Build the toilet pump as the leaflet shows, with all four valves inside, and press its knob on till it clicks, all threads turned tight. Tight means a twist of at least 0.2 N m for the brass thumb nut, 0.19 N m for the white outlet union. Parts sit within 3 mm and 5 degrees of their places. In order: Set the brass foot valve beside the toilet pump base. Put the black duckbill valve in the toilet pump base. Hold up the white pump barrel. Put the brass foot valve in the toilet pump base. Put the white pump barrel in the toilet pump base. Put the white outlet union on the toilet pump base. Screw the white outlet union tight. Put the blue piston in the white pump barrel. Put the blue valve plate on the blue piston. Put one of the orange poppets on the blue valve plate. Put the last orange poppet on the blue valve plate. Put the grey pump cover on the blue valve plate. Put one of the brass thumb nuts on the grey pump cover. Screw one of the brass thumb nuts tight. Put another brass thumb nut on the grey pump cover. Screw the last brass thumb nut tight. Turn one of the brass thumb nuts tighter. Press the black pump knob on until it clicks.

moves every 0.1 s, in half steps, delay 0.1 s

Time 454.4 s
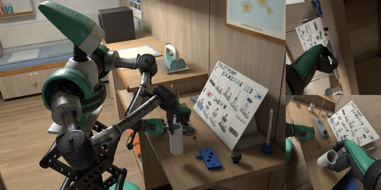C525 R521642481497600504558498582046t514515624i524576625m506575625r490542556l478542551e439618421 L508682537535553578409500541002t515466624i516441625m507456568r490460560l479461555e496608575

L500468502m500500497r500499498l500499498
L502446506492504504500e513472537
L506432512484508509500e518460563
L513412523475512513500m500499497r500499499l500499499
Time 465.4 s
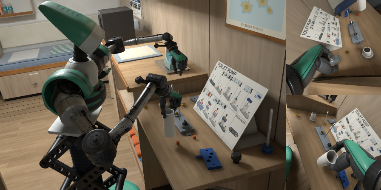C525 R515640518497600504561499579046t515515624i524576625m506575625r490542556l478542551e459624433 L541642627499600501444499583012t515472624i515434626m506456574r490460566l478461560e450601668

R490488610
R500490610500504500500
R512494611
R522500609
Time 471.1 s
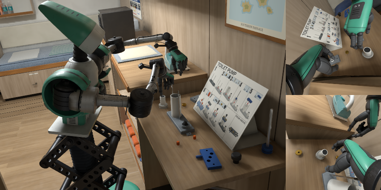C525 R515656600500600501541500591066t515506624i524587625m506587625r490540566l479539560e487617496 L541642627499600500444499583012t515472624i515434626m506456574r490460566l478461560e450601668

R495528526500490498500e499490520
R500510512e500494510
R498504506e500498504
R500500502502500500500
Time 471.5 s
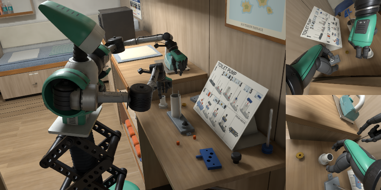C525 R514662605501600500535500593066t515506624i524587625m506587625r490540566l479539560e487615499 L541642627499600500444499583012t515472624i515434626m506456574r490460566l478461560e450602668

hold
hold
hold
hold
R502510500t500506500i500494500m500494500
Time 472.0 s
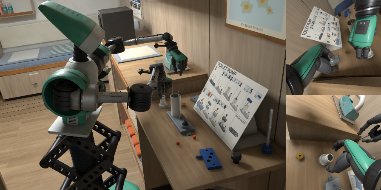C525 R514662605501600501535499594066t515506624i524587625m506587625r490540566l479539560e487615499 L541642627499600500444499583012t515472624i515434626m506456574r490460566l478461560e450602668

R502522500t500511500i500490500m500490500
R500526500t501505500i500497500m500498500l500500499
R498522500t501500500i500499500m500499500l500499500
Rt500503500i500497500m500497500
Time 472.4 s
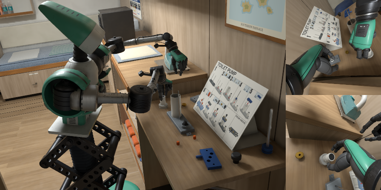C525 R514666605500600501535499593053t515513624i524581625m506582625r490540566l479539559e487618499 L541642627499600500444499583012t515472624i515434626m506456574r490460566l478461560e450602668

R500504500t500506500r500500499l500500499
Rt500501500i500498500m500498500r499500500l500501500
Rt500501500i500499500m500499500
Rm500499500r500500501l500500501
Rt500506500i500494500m500494500
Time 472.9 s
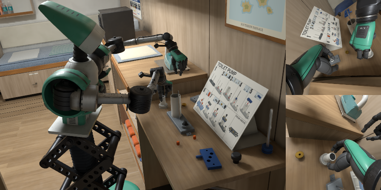C525 R514667605500600501535499594046t515516624i524577625m506577625r490540566l479540560e487618499 L541642627499600500444499583012t515472624i515434626m506456574r490460566l478461560e450602668

Rt500511500i500489500m500489500
Rt500512500i500488500m500488500
Rt500511500i500488500m500488500
Rt500503500i500499500m500495500
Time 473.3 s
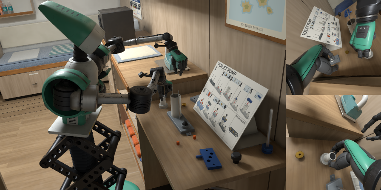C525 R514667606501600501535499594026t515525625i524567626m506566626r490540566l479539560e487618499 L541642627499600500444499583012t515472624i515434626m506456574r490460566l478461560e450602668

Rt500504499i499498499m500499499
Rt501512497i499495498m500497498r500500497l500500498
Rt502518495i498491498m499494497l501500497
Rt502518495i499491498m499492497r500500497
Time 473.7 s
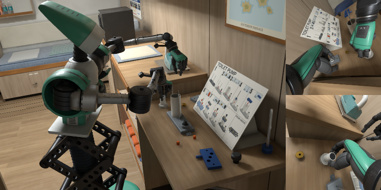C525 R514667605501600501535499594025t515526625i524567626m506566625r490540564l479539558e487618499 L541642627499600500444499583012t515472624i515434626m506456574r490460566l478461560e450602668

Rt502518495i498489497m500491497r500500497l501501497
Rr500500497
Rr500500497l500500498
Rr500500497l500500498
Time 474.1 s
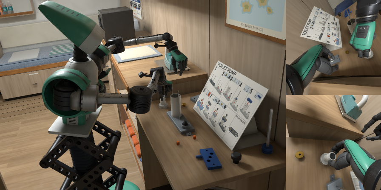C525 R514667605501600501535499594024t515527625i524566626m507565625r490540561l479540555e487618499 L541642627499600500444499583012t515472624i515434626m506456574r490460566l478461560e450602668

R498496498
R498482498500498500500t501518495r500501497l500501498
R498466496500494500500
R491456484500486500500l500501498
R481456465500476500500r499501498e509474462
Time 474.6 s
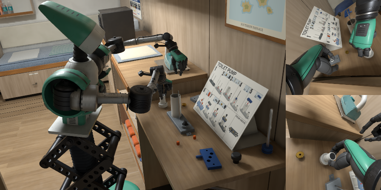C525 R514663605501600501533499594024t515527625i524566626m507565625r491541558l479541553e487616498 L541642627499600500444499583012t515472624i515434626m506456574r490460566l478461560e450602668

R474458437500466500500e508476436
R473462413500462500500e503486416
R478466395500458502500r500502499l500501499
R488472385500458502500
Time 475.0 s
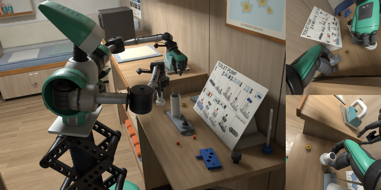C525 R509655592501600501511499599024t515527625i524566626m507565625r490542556l478541552e488613482 L541642627499600500444499583012t515472624i515434626m506456574r490460566l478461560e450601668

R501476382500458502500
R511478380498458502500
R521478383498456502500
R530482387498456502500e484498449
